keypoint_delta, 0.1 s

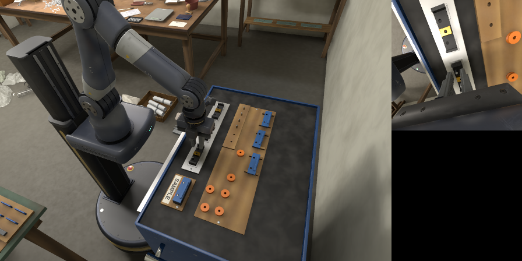R -36 636 510, 0 100 0, 93 0 -38, 18. Base. Camera 678, -5 74 67, 100 7 0

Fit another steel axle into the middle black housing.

R522499515500500500500500500
